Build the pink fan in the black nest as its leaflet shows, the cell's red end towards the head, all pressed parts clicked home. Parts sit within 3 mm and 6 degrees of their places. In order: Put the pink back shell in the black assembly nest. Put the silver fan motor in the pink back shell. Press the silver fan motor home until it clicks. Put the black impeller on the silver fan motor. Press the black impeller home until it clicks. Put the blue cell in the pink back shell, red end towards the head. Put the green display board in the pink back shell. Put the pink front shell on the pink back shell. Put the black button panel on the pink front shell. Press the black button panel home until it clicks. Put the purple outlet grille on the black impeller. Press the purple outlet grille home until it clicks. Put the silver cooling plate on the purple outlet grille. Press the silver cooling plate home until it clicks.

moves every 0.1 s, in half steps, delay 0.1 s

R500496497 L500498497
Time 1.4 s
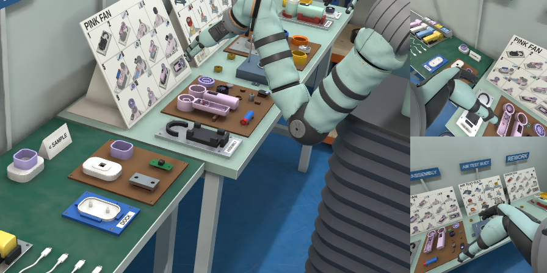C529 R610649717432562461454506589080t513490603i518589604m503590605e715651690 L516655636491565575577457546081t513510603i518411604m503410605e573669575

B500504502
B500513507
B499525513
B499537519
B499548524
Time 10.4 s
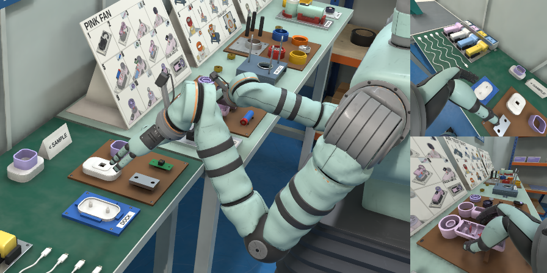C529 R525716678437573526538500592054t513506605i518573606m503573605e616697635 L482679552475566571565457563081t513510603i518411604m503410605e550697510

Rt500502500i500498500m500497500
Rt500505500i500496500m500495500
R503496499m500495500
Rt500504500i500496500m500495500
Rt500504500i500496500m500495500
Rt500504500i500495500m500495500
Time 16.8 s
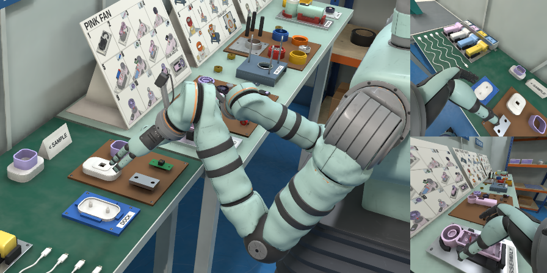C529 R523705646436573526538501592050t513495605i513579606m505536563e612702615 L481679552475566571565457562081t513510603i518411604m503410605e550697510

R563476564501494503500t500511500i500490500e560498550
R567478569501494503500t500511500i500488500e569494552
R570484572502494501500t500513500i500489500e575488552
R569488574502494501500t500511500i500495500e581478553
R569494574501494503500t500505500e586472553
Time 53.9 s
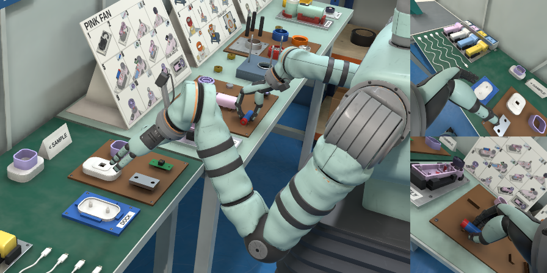C529 R552719673493598484408499539015t513525605i520553605m506552606e649678656 L482679553475566571565457563081t513510603i518411604m503410605e549697510

Rt501510497i500499499m500496498
Rt501514496i499497499m499494498
Rt501515496i499495499m499493498
Rt501513496m499493497
Ri500495498
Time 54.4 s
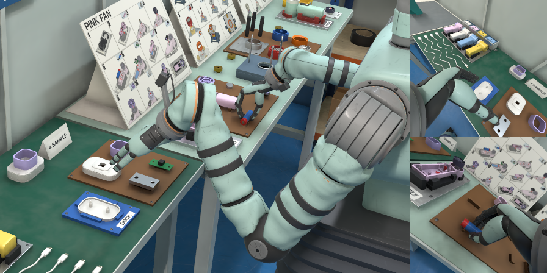C529 R552719673493598484408499539013t513527604i519553605m505553606e649678656 L482679552475566571565457563081t513510603i518411604m503410605e549697510

Rm500492497
hold
hold
R501482498
R499464497500502500500
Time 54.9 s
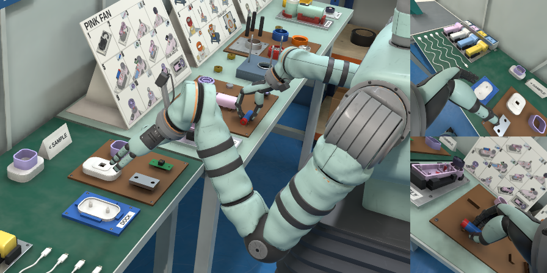C529 R552718673493598484408499539013t513527604i520553605m506552606e649677657 L482679553475566571565457563081t513510603i518411604m503410605e549697510

R499452493500506500500
R495448487500512500500
R486456478500526500500
R475464468500540500500
R468472459500552500500e445546476
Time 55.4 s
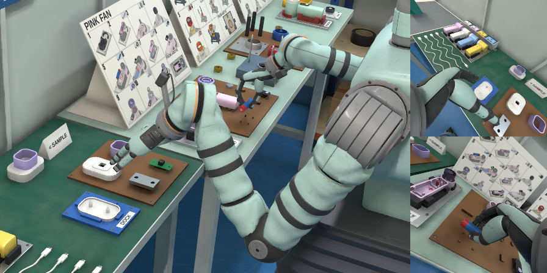C529 R549707668490598486417500556013t513527604i520553605m506552606e646677658 L482679553475566571565457563081t513510603i518411604m503410605e550697509

R467478454500562500500e426558461
R463486452502564501500e410562447
R463490452503564499500e398564430
R464494450501564498500
R462496449500564500500
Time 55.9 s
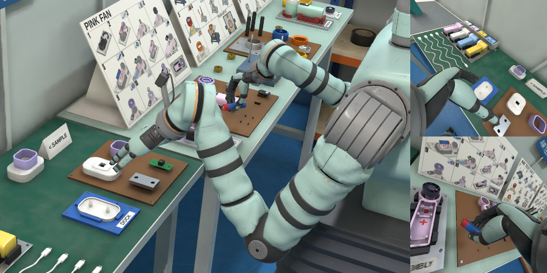C529 R539704657484598494464500593013t513527604i520553605m506552606e622694641 L482679552475566571565457563081t513510603i518411604m503410605e550697510

R462498449501564498500
R463500447501564498500
R463504447501564498500
R464510450501560498500e420486407
R471512458501550498500e438480438
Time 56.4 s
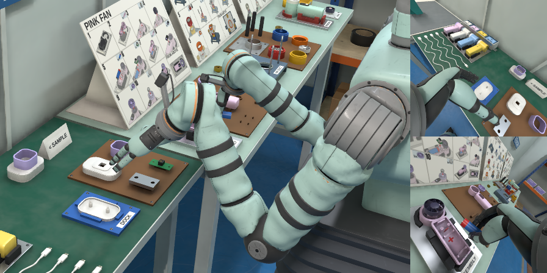C529 R529705644483599504523500597013t513527604i520553605m506552606e596698610 L481679552475566571565457563081t513510603i518411604m503410605e550697510

R479510470501538498500e456482457
R490504484502520501500
R499500493502506501500
hold
R502496501
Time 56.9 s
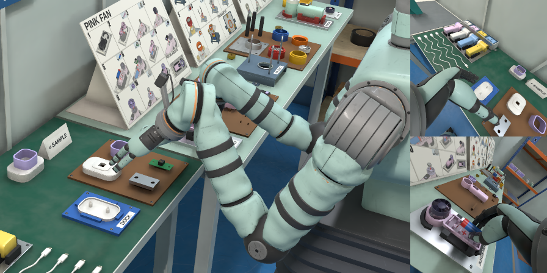C529 R526707640485599508540499591013t513527604i520553605m506552606e590695604 L482679552475566571565457563081t513510603i518411604m503410605e550697509

hold
R502502501498498499500
R504508500
R504512500498498499500e508504517
R504514502e508504521
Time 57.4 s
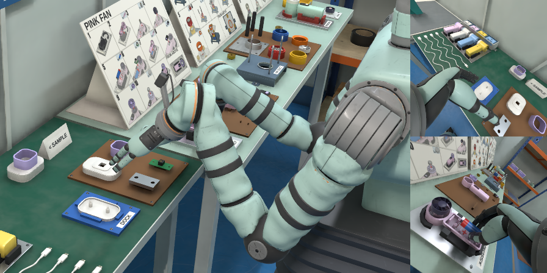C529 R526709640486599507539500592013t513527604i520553605m506552606e591696606 L481679552475566571565457563081t513510603i518411604m503410605e550697510

R504512502e507502519
R503510499e505502513
hold
hold
hold
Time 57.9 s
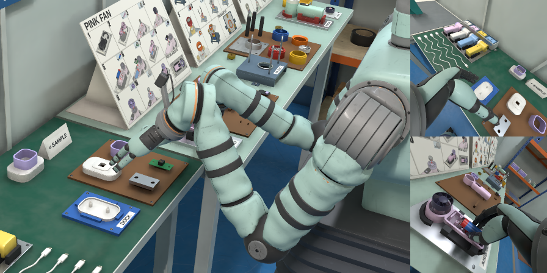C529 R526711640486599507539500592013t513527604i520553605m506552606e592696608 L481679552475566571565457563081t513510603i518411604m503410605e550697510

Rt500506498i499498499m500496498
Rt500499500i500499500m500499500
Ri500501500m500501500
Rt500499500i500502500m500502500
Rt500499500i500503500m500503500
Rt500498500i500503500m500504500
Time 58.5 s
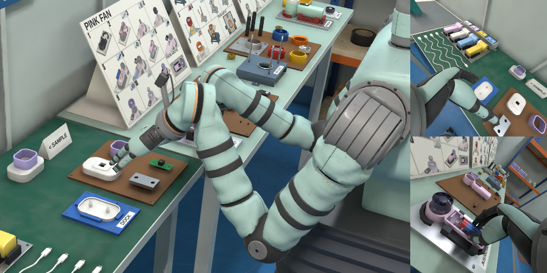C529 R526711640486599506539500592017t513525605i520554605m506554606e592696608 L481679552475566571565457562081t513510603i518411604m503410605e550697510

Rt500495500i500504500m500507500
hold
Rt500497500m500506500
Ri500501501
R502492501m499504501
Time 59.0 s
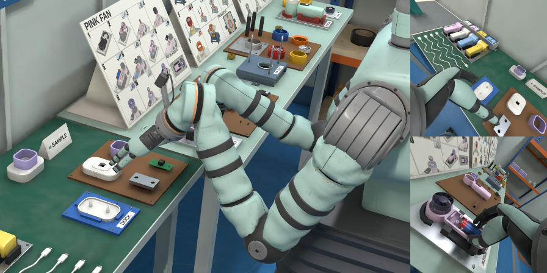C529 R526711640486599506539500592026t513520605i520558605m506559605e592696608 L481679552475566571565457562081t513510603i518411604m503410605e550697510

R502478501e491496500
R502466501m500499500e486494498
R501462498m500497500
R501470498
Rm500498500
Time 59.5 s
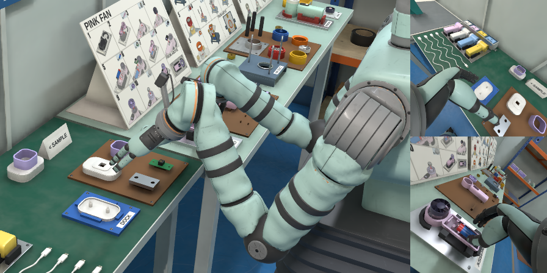C529 R526705640485599506539500592027t513520605i520559606m505560605e589695606 L481679552475566571565457563081t513510603i518411604m503410605e550697510

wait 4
R502496501
hold
hold
hold
Rt500499500i500501500
Rt500493501i499509501m500492495
Rt500482501i497520501m499481481
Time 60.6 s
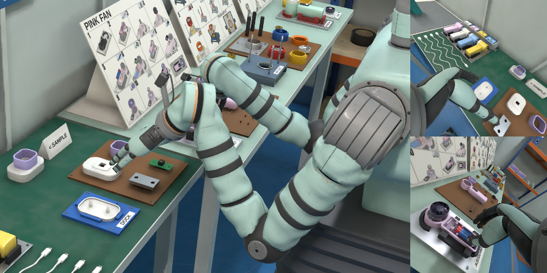C529 R526704640486599506539500592028t513518605i520561606m505557604e589695606 L481679552475566571565457563081t513510603i518411604m503410605e550697510

Rt500474499i494525499m499481469
Rt500476498i494521497m500486465
Rm501495476
Rm501498490
Ri499502499m501500496
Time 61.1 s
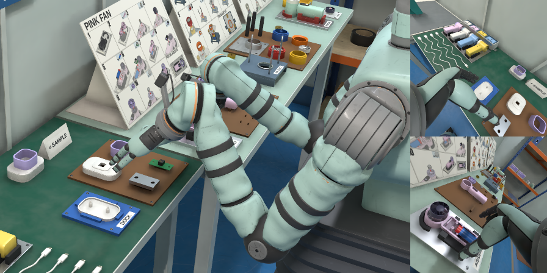C529 R526704640486599506539500592059t513490603i514588604m505536565e589695606 L481679552475566571565457563081t513510603i518411604m503410605e550697510

Rm500500498
hold
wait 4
R507492523503498508500t500504501i500496501
R512488550506498516500t500511501i500488502
R517488572508498521500t500516501i500483501e539508569
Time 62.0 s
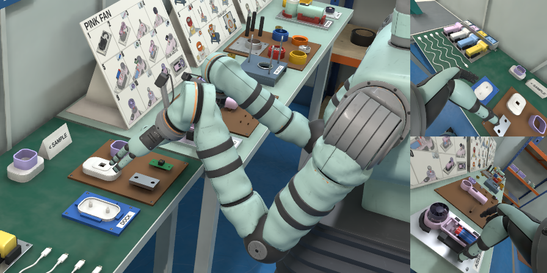C529 R526703644482598508538500592057t513491604i513587604m505536563e592696612 L481679552475566571565457562081t513510603i518411604m503410605e550697510

R519486588510496527500t500513500i500485500e550506576
R521486596512496530500t500511500i500488500e562502589
R521490596512496530500t500512500i500488500e570496588
R521494598512496530500t500504500i500497500e577488586
R520498600512496532500t500507500i500495500m500500498e582476589
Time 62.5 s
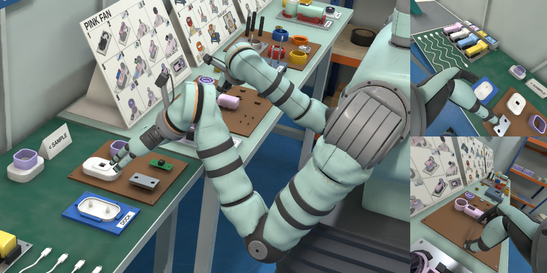C529 R530701669457589516535500594026t513511605i513565605m505536563e609696635 L482679552475566571565457562081t513510603i518411604m503410605e550697509

R521504598510496531500t500502500i500497500m500500499e586468584
R521508596510496531500t500503500i500496500e582462571
R520516589511496529500t500504500i500497500m500500501e571464555
R517524581510496527500t500502500e558468540
R514526564508496521500t500507499i500494499m500500499e541476526
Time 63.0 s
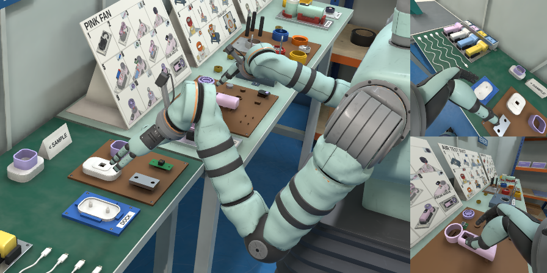C529 R534703696434572522532500595020t513516605i513561605m505536562e629686652 L482679553475566571565457563081t513510603i518411604m503410605e550697509

R512522545506498516500t500501500i499500500m500501500e526484514
R509514524502500510500t500505499i500496499m500500499
Rt500499500i500502500m500500501
hold
Ri500502501
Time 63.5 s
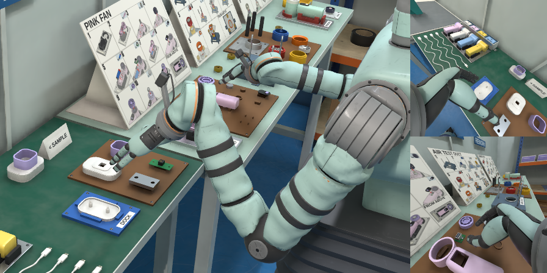C529 R536708705427564523530500595016t513519604i513559605m505536562e633684654 L482679552475566571565457563081t513510603i518411604m503410605e550696509

hold
R501496498
R499496497
hold
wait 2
R492502503499494497500i500499500
